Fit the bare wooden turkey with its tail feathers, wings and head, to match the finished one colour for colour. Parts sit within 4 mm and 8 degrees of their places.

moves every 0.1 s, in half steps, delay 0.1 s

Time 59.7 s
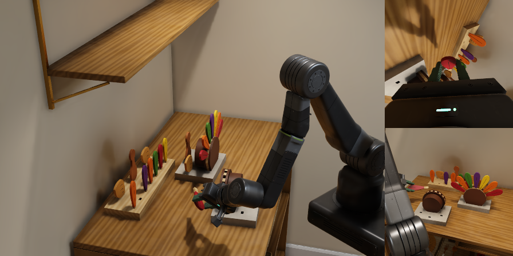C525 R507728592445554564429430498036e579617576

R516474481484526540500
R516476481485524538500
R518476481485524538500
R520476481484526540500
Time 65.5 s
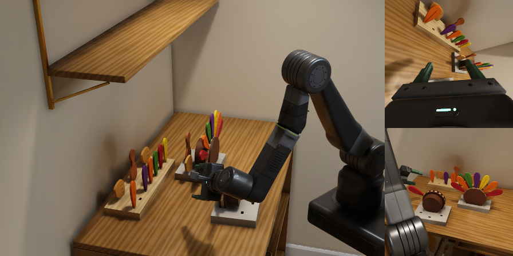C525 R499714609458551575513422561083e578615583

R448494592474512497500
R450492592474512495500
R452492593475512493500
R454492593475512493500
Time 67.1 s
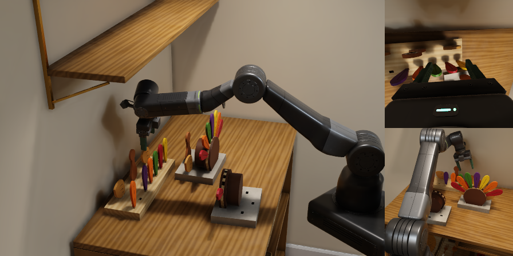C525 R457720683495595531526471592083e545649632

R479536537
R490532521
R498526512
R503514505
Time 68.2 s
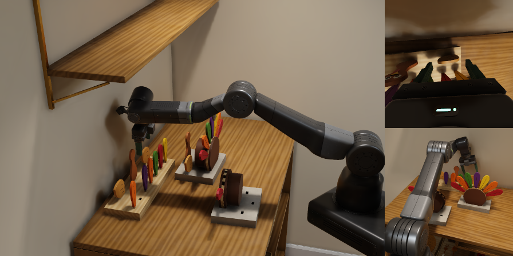C525 R454729688495595531527472592083e541659636

hold
hold
hold
R506514503
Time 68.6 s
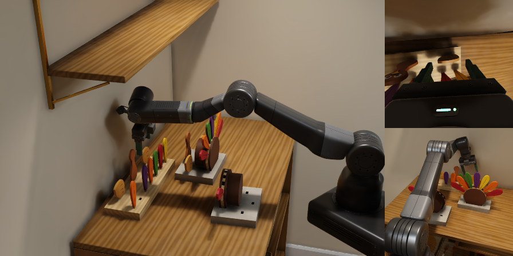C525 R454728688495595531527472592083e541658636

R507530507
R508544514
R507548516
R508542512
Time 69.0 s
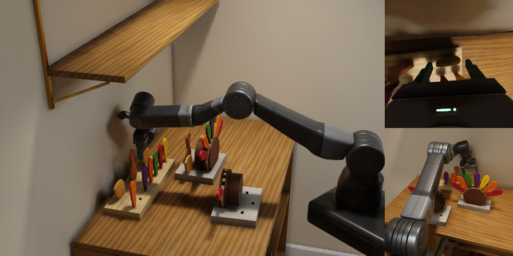C525 R455737691495595531527472592083e540661637

R504532509
R503516505
hold
hold
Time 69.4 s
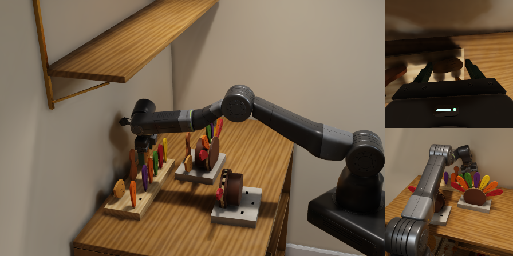C525 R455742692495595531527472592083e540663638

R504496499502500500460
R504498499502500500460
R502498498500500500460
R502496500
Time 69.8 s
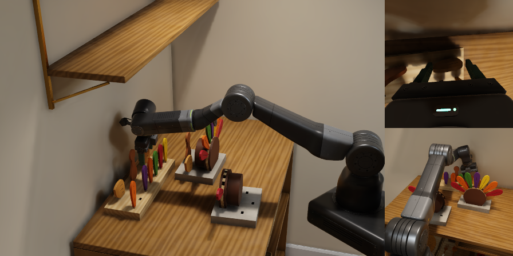C525 R455742692495595531527471592068e540663638

R502496500500500500460
R504498501500500500490
R504498501500500500490
R504498501500500500490
hold
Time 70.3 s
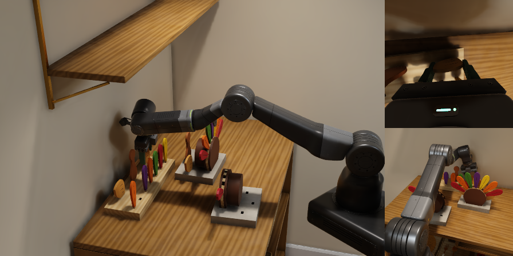C525 R455742692495595531527471592066e540663638

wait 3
R502486498
R502470498
R502452498
R507438495500502502500
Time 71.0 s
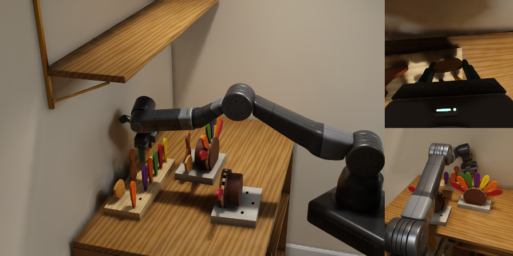C525 R455735692495595531527471592066e541661638

R518422489499510508500
R532408482497518514500
R545406476496530520500
R554414471493542527500
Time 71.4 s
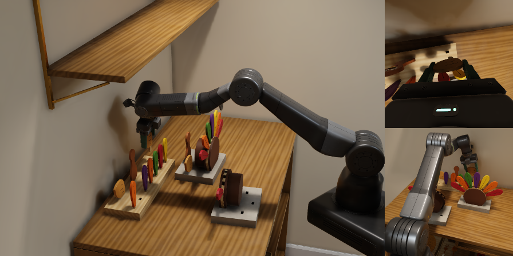C525 R461719689490595531541476588066e549642635

R555426469488550530500
R555434469486550530500
R555440469486550530500
R559440468484552530500
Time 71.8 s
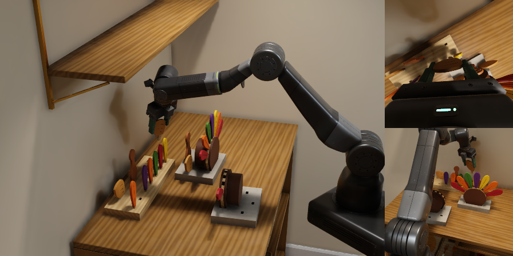C525 R472705682479594528574496567066e565621631

R562444465481552527500
R563448465479550527500
R568452464479550525500
R572456465478552522500
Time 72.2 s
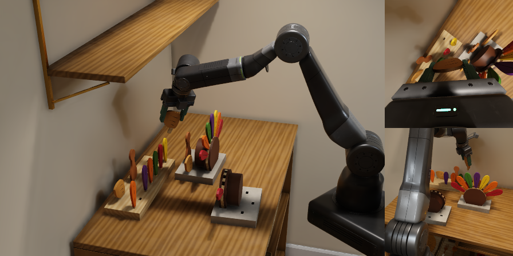C525 R485693675470592524592521534066e583607627

R576462463474552518500
R578470464471552515500
R582478464470552511500
R584484465470552507500
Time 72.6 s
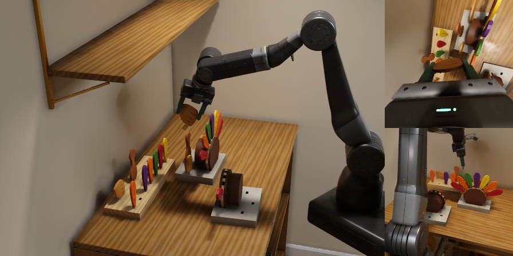C525 R504687666467593516593535485066e600598623

R584494465469554502500
R584502465470554498500
R581512468471552495500
R581518468469552492500
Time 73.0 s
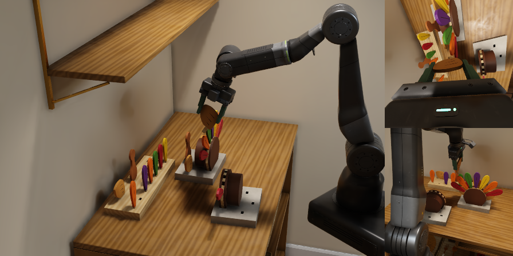C525 R519688659472596508581528448066e613594620

R577526470470552488500
R575532469472552485500
R568538472475552483500
R564544471475552481500
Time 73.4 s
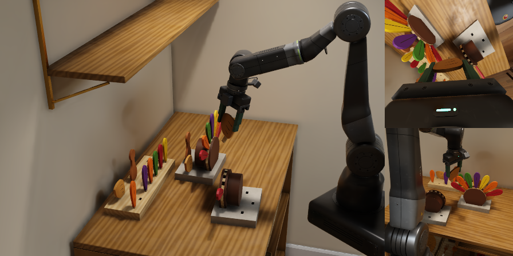C525 R535694653483598497556507417066e618592619

R558548472475552479500
R554552473478552478500
R545558476480552476500
R539564475482552474500
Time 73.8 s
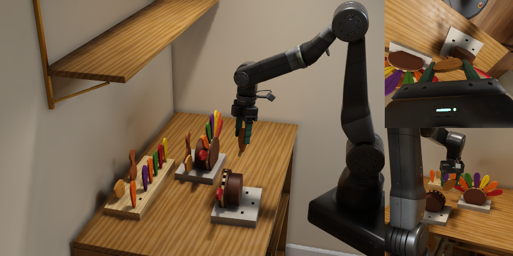C525 R546706647495599484519485403066e615593621

R527576476485550473500
R516588481489544473500
R505586487491532480500
R497576493496520489500
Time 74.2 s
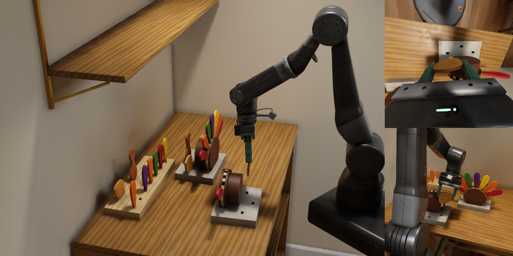C525 R550724643507597475484476404066e600598626

R496558497499508496500
R500540500
R502522500500500500500
R502508500
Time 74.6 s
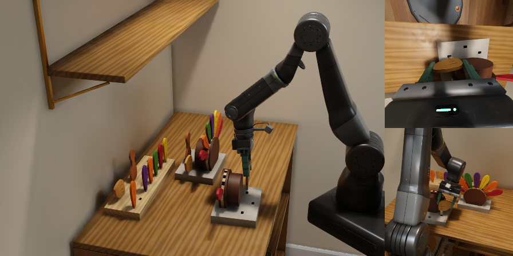C525 R549734642508596474479476405066e591602628

R500500500
hold
hold
R502502498
R502506498500500502500
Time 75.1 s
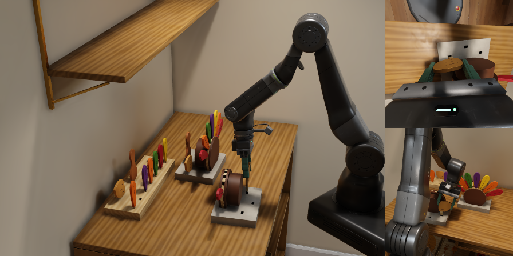C525 R549734642508596474479476405066e591603628

R502508498
R502510498
R502510500
R502510500
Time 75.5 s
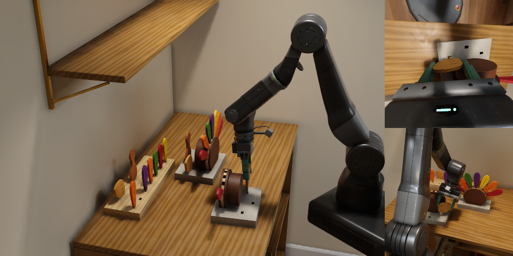C525 R549736642508596474480476405066e589603629

R502510500
R502512500
R502512500
R502498500
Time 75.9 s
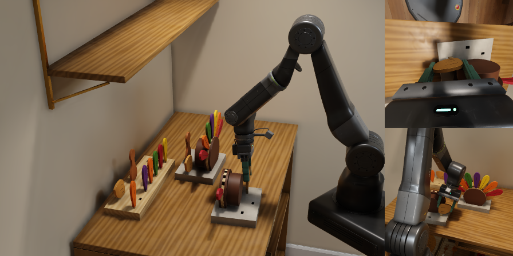C525 R549738642507596472480474406066e588604630

hold
hold
R502498498
hold
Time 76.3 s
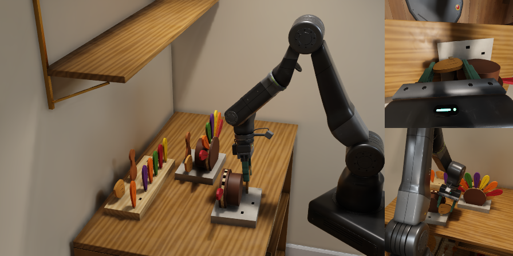C525 R549738642507596473479475405066e588604629

hold
hold
R502504498
R502510498502500500500
R502514498
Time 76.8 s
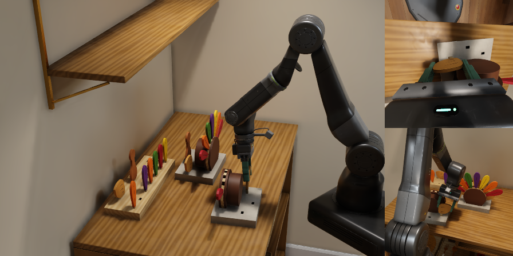C525 R549738642507596473480475405066e588604629

R502518498
R500498498500500500500
R500498498504500499500
hold
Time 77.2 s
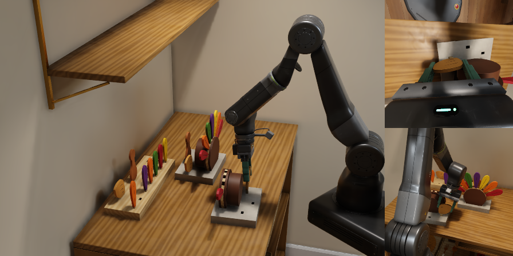C525 R549738642507596473480475405066e588604629

R502500498
hold
hold
R502502498502500498500
R502506498
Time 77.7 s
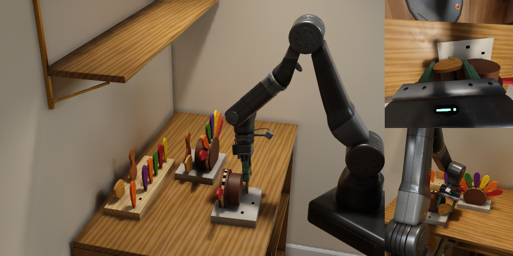C525 R549738642507596473479475405066e589604629

R502510498
R502514498
R502520498
R503522496505500497500
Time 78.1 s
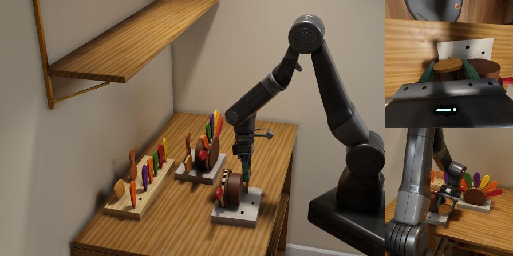C525 R549738642506596472480474406066e588604630

R503526496
R498500500500500500500
hold
R500498498
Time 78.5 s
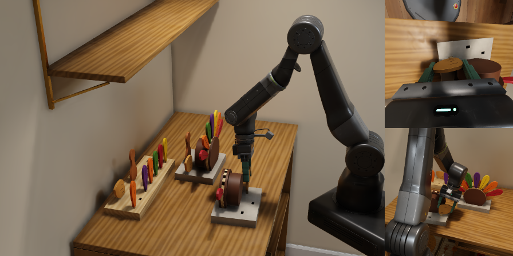C525 R549738642506595471480473406066e588605630

hold
hold
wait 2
R500492498
R500484498
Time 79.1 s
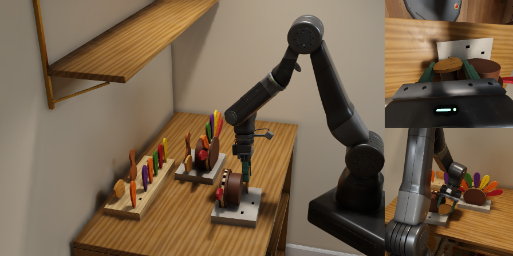C525 R549738642506596472480474406066e588604630

R502478498
R502480500
R502486500
hold
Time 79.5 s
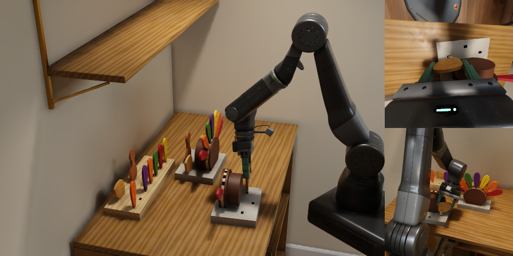C525 R549734642506596471480473406066e591603629

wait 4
R502500500
hold
hold
hold
R502500500
R502504500503500505500
R504508501
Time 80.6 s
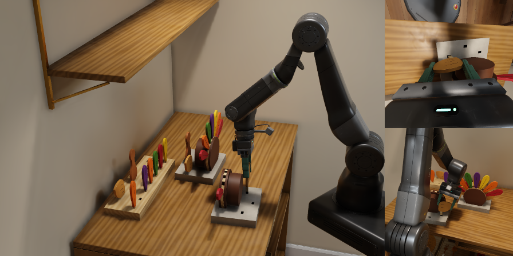C525 R549735642505596472480473406066e591603629

R502508498
R502510498
R502512500
R502512500
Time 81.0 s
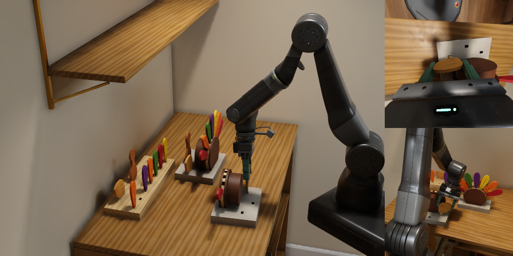C525 R549737642504596473480474405066e590603629

R502510500
R500510500
R500512500
R502498500
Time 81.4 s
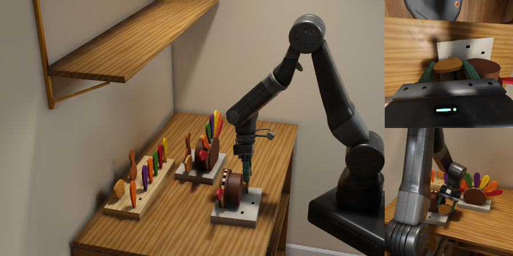C525 R549739643503596471481472406066e588604630

hold
hold
hold
hold
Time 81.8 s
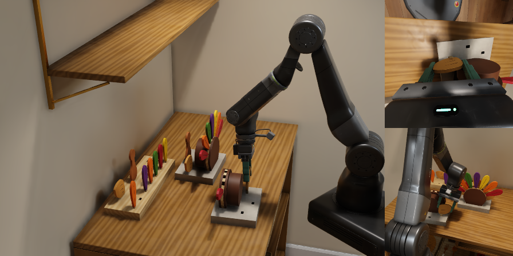C525 R549738642504596472480474406066e589604630

hold
R502500498502500500500
R502504498
R502510498
R502514498504500499500
R502518498
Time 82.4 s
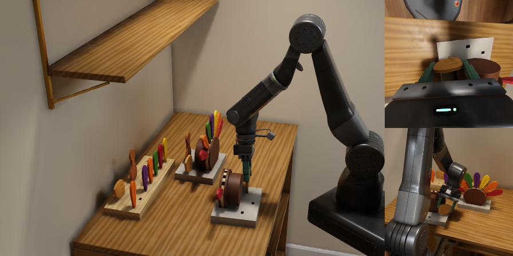C525 R549739642503596472480473406066e589604630

R500498498502500498500
hold
hold
hold
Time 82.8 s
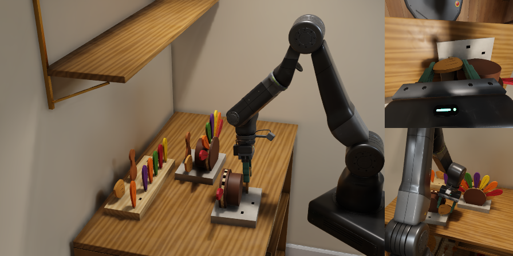C525 R549739642504596473480474405066e589604629

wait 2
R502500500
R502506500502502500500
R502510500
R500512500502500498500
R500510500
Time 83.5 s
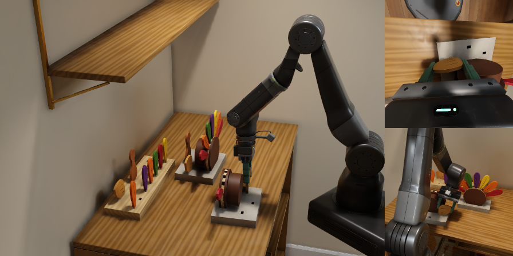C525 R549740642503596474480475405066e588605630

R500510500
hold
R500504500
hold
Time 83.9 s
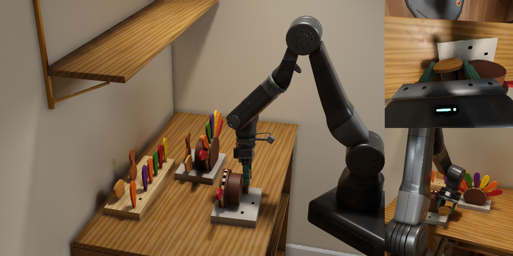C525 R549742642504596474480475405066e587605630

hold
R502500500500500500500
hold
hold
hold
R500498500500500500516
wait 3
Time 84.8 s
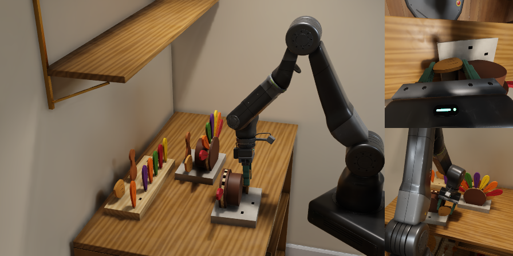C525 R549742642504596474481475405080e586605630

hold
hold
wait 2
R502488502
R501474506500502498500
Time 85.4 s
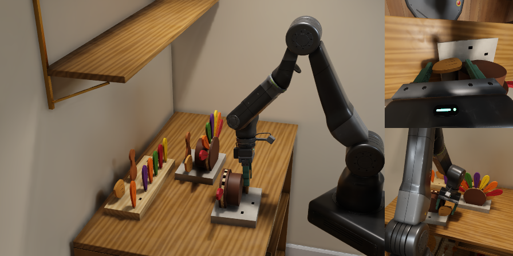C525 R549741642504596474481475405082e587605630

R502452511
R500432512502498500460
R489416506504488501460
R474410495506476499460
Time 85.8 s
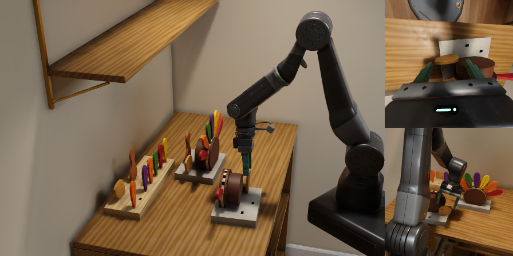C525 R548728644505597476484477404082e597600627

R454418487509464498500
R437432486511458498460
R422450492513454498465
R413464496513452498500
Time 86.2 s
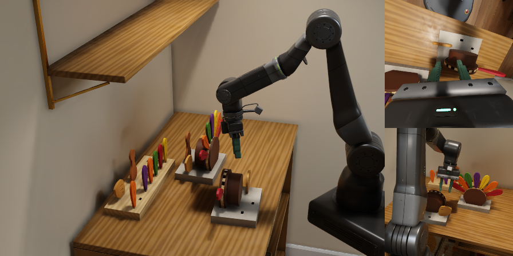C525 R533712642513598488517486403022e597599622

R406476501513452498500
R404480504512454500500
R405484509512454500500
R406486515513452498500
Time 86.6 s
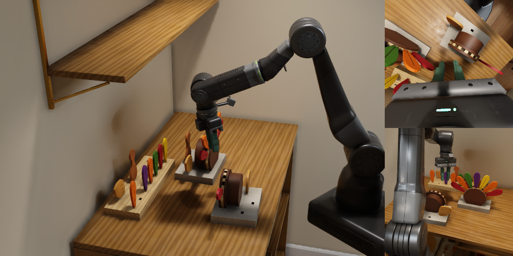C525 R514708643515599500546493411022e583606619

R405488519513452496500
R404488523513454498500
R404490525513454498500
R405492529513452498500
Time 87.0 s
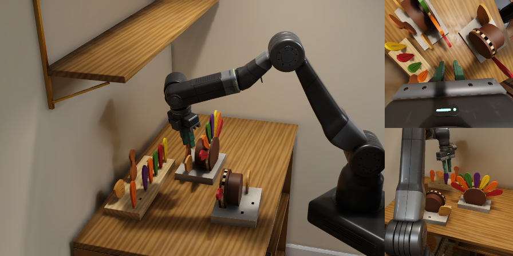C525 R493706648515598515574499433022e568617618

R407498531513452496500
R408504534513454496500
R411518532511460498500
R419530530509466498500
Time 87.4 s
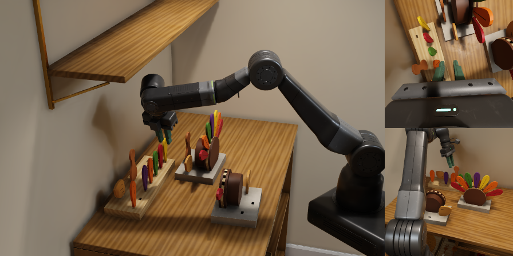C525 R472707655511595528592501461022e554632618

R441540522506476499500
R463544513504488501500
R483538505502496502500
R496530501
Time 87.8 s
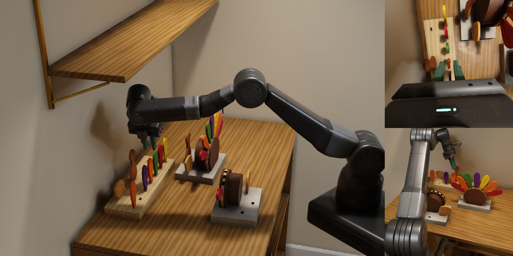C525 R462716658509594532596501472022e546644619

R502514500
R504504501
hold
hold
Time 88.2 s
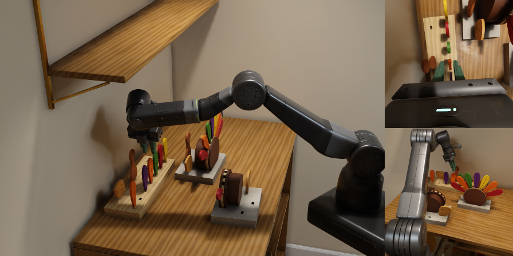C525 R462718658508594532596501472022e546644619

R502496498
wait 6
R505504497502500498500
R505510495505500497500
R503520494
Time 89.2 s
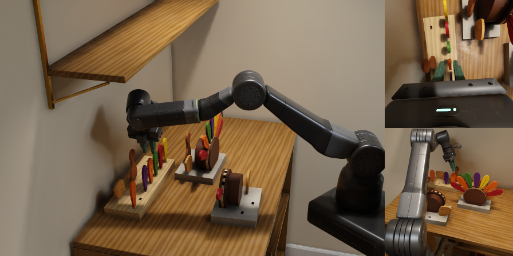C525 R463719657509594533596501472022e545645618

R503528496
R504540499
R504546499
R502542500500500500500
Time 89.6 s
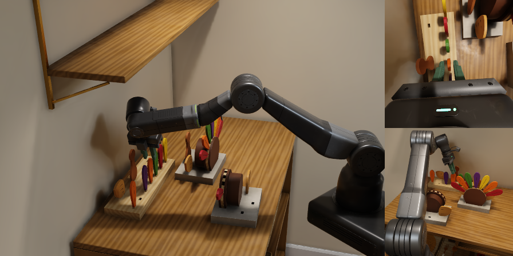C525 R463727657510594534596500472022e544648618

R502530500
R502516498
hold
hold
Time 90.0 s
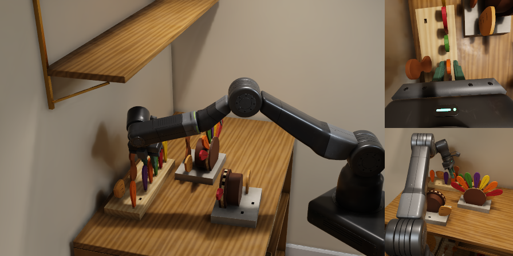C525 R463733657510594534596500472022e543650618

R502496500500500500478
hold
R504498501
hold
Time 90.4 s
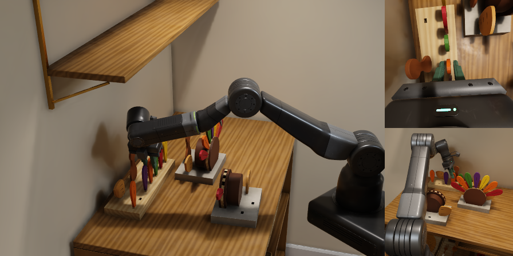C525 R463733657510594534596500472008e543650618

hold
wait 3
R502486500
R502472500
R504456499
